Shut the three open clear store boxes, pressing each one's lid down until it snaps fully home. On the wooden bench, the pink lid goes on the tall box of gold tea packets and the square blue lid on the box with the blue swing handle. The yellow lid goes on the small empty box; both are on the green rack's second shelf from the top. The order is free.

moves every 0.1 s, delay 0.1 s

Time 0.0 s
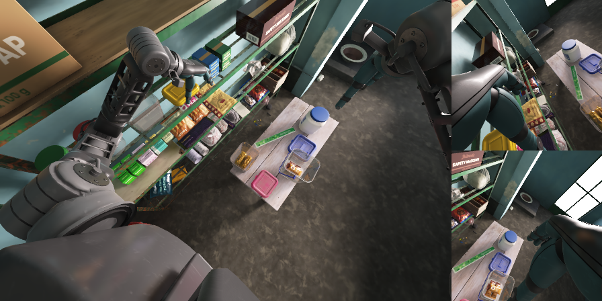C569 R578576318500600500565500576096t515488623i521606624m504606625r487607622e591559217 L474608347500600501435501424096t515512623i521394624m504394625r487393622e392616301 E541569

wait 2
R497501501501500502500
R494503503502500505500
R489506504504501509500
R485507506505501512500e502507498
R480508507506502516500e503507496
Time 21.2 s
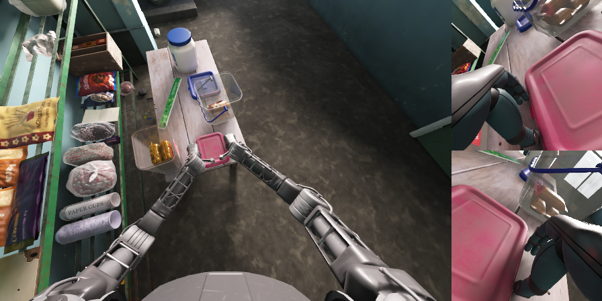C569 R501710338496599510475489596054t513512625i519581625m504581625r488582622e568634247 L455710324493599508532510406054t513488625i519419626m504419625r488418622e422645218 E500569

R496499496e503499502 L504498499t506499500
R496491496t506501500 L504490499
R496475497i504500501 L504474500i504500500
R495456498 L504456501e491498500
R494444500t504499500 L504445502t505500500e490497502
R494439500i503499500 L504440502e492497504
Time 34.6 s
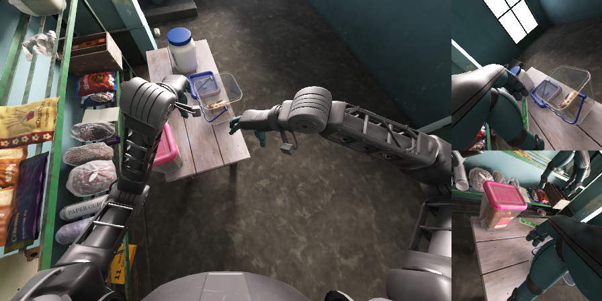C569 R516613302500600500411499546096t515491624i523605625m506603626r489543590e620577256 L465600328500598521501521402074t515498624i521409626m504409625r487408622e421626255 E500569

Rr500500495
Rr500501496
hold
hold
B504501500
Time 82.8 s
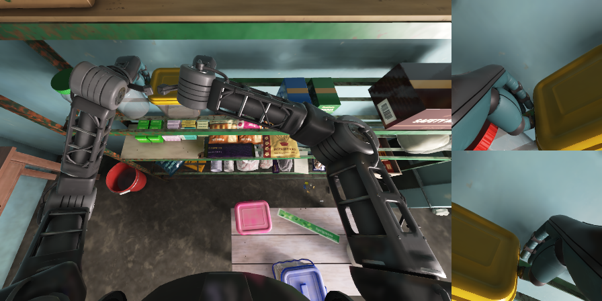C569 R479598346495594534509466594015t515533624i521563625m504562625r488563622e565580282 L430597346494594533512534407015t515467624i521437626m504438625r487437622e389613249 E500569

R502480500510495499500t500495500 L498480499510508496500i500496500
R496480501510496499500m500502500 L503480501511508495500t500502500
R490486503507497500500t500499500 L511486503508506496500
R484494505 L517493506504504498500
R484501505 L518500507
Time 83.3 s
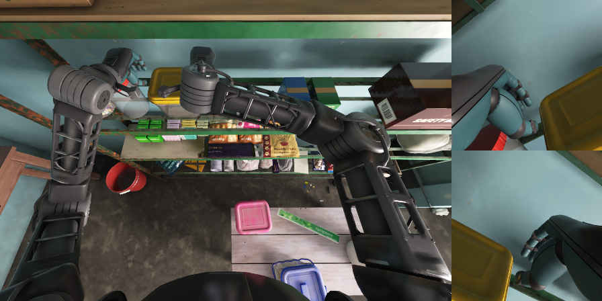C569 R478590347493588546503454589026t515526624i521568625m504567625r488568622e569578283 L432589347504588547504547412026t515474625i521433626m504432625r487432622e386614245 E500569

R490506503 L511505504
R497508500 L504508500
R500508499 L500509498
R500510498 L500511497
R501512497t500496501 L500513497t500504501e496503493
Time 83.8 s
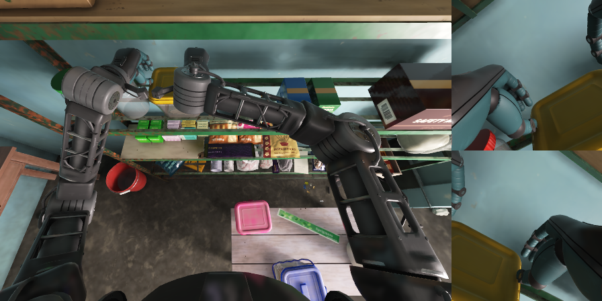C569 R474591348493588547503453588022t515530623i521568625m504567625r488568622e565579283 L435591348504588548503548412022t515469623i521433626m504432625r487432622e389615247 E500569

R501512497500500499500t501494502 L501513497t500507502e496502494
R501511498t501491502 Lt500510502
Rt501488503 Lt499513503
R501509500t501486503 L501509500t500516503
Rt501484503 Lt500518504
Rt501482504 L501509500t500519504
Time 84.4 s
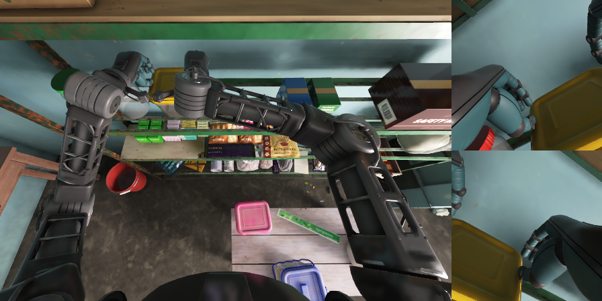C569 R474592347493588547502453588018t515535622i521568625m504567625r488568622e565580282 L435592347505588548503548412017t515465622i521433626m504432625r487432622e387616245 E500569

R501506502t501481504 L501506502t500521504
R501503504t501480504 L501503503t500522503
R501501506t500480503e498495501 L501501506t500522503
R500499507t500482502 L501499508t500520502
R500496506 L501495506t499518502
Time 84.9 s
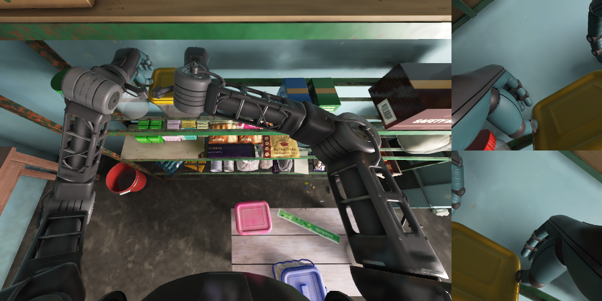C569 R474590349493588547502453588026t515527625i521568625m504567625r488568622e565578283 L435590349504588548503548412026t515473624i521433626m504432625r487432622e388615247 E500569

R500493504t500488500 L501493504t500514501
R500494501t500493500 L501495501t500508500
Rt500503499 L500497500t500501500
Rt500512499 Lt500489499
Rt500512499 Lt500486499
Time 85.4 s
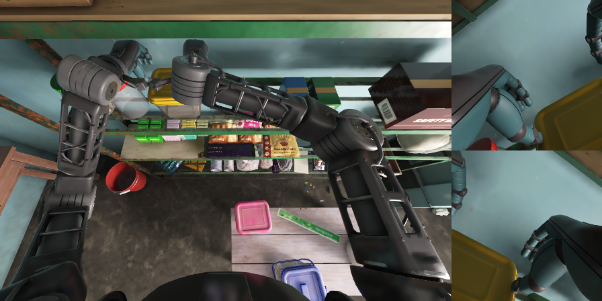C569 R474588351493588547502453588039t515513626i521568625m504567625r488568622e564576283 L436587351504588547503547412042t515489626i521433626m504432625r487432622e390613250 E500569

Rt500509499 Lt500488499
R502500497t500491499i500513500m500513500r500512500 L501500497t500506499i500487500m500487500r500489500
R505499492499500500500t500485500i500517500m500516500 L502499492499500501500t500514499i500483500m500484500r500488500
R511497482497500499500t500486500m500514500r500513500 L505498481497500501500m500486500r500488500
R518495470496500498500r500508500 L509495470496500501500r500492499
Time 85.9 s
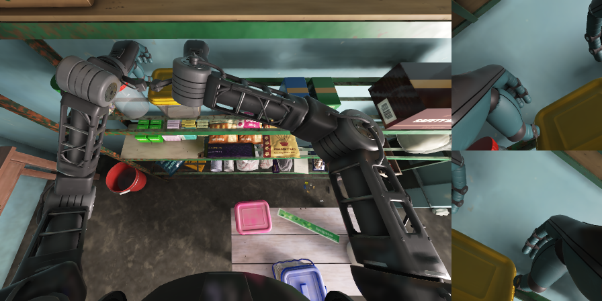C569 R475587350493588547502453588047t515516625i521578626m504578626r487577622e565576283 L436587350504588547503547412047t515484625i521422626m504422625r487424622e389613250 E500569

R523493459495500497500e523496498 L512494460495500502500
R527493455494501497500e525496497 L514493455494500502500
R529492455493501497500e525496496 L516492455493501502500r500499500
R531492457493500497500e525497495 L519491458493501502500
R535491462493500497500 L527491463493501502500
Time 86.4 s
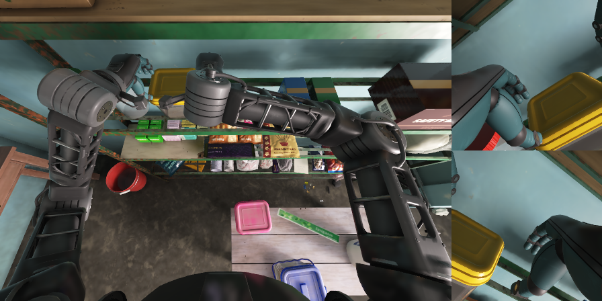C569 R486585331497592539501461592060t515509625i521584625m504584626r487585622e576576282 L442585330502592539502539408060t515491624i521416626m504416625r487416621e388612249 E500569

R540490468492500498500 L535490468493500501500
R545488474492501499500e538491489 L542488473493500501500e525482536
R549488478492500499500e547476483 L547488477493500501500e520468538
R547488481493500499500e549473479 L546489481493500501500e509452535
R542489483494500500500e542480478 L542489484494500500500e502443529
